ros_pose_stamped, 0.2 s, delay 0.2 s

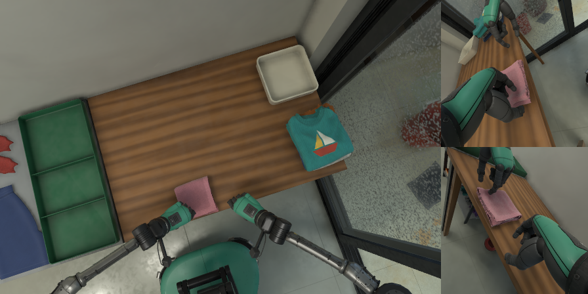R 411 -241 52, 14 10 -98, 80 58 18, 23, tips 15 21 124, 15 73 125, 7 44 74, -10 41 66, -21 39 60. L 442 -44 48, 7 1 -100, -17 99 0, 22, tips 15 -21 124, 15 -73 125, 7 -43 74, -10 -40 66, -21 -39 60. Base. Camera 465 -191 1164, 16 -5 -99, -32 -95 0
right_pose: {position: {x: 0.4112, y: -0.2412, z: 0.0522}, orientation: {x: 0.454, y: 0.887, z: 0.078, w: 0.040}}
right_gripper: {position: 0.0229}
right_thumb: {thumb_x: 0.0150, thumb_y: 0.0206, thumb_z: 0.1241}
right_index: {index_x: 0.0149, index_y: 0.0733, index_z: 0.1249}
right_middle: {middle_x: 0.0065, middle_y: 0.0438, middle_z: 0.0745}
right_ring: {ring_x: -0.0097, ring_y: 0.0406, ring_z: 0.0660}
right_little: {little_x: -0.0210, little_y: 0.0390, little_z: 0.0598}
left_pose: {position: {x: 0.4420, y: -0.0441, z: 0.0481}, orientation: {x: -0.084, y: 0.996, z: 0.001, w: 0.038}}
left_gripper: {position: 0.0224}
left_thumb: {thumb_x: 0.0153, thumb_y: -0.0209, thumb_z: 0.1244}
left_index: {index_x: 0.0152, index_y: -0.0730, index_z: 0.1253}
left_middle: {middle_x: 0.0066, middle_y: -0.0435, middle_z: 0.0738}
left_ring: {ring_x: -0.0098, ring_y: -0.0405, ring_z: 0.0660}
left_little: {little_x: -0.0214, little_y: -0.0389, little_z: 0.0599}
base: {forward: 0.0000, left: 0.0000, turn_left: 0.000}

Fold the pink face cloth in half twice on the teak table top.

right_pose: {position: {x: 0.3992, y: -0.2391, z: 0.0490}, orientation: {x: 0.493, y: 0.862, z: 0.100, w: 0.060}}
right_thumb: {thumb_x: 0.0150, thumb_y: 0.0201, thumb_z: 0.1243}
right_index: {index_x: 0.0148, index_y: 0.0731, index_z: 0.1248}
right_middle: {middle_x: 0.0065, middle_y: 0.0439, middle_z: 0.0747}
right_ring: {ring_x: -0.0097, ring_y: 0.0405, ring_z: 0.0654}
right_little: {little_x: -0.0208, little_y: 0.0390, little_z: 0.0598}
left_pose: {position: {x: 0.4478, y: -0.0482, z: 0.0550}, orientation: {x: -0.150, y: 0.988, z: 0.001, w: 0.029}}
left_gripper: {position: 0.0223}
left_thumb: {thumb_x: 0.0154, thumb_y: -0.0202, thumb_z: 0.1242}
left_index: {index_x: 0.0152, index_y: -0.0721, index_z: 0.1253}
left_middle: {middle_x: 0.0066, middle_y: -0.0440, middle_z: 0.0732}
left_ring: {ring_x: -0.0098, ring_y: -0.0406, ring_z: 0.0657}
left_little: {little_x: -0.0210, little_y: -0.0390, little_z: 0.0590}
base: {forward: 0.0001, left: 0.0000, turn_left: 0.000}
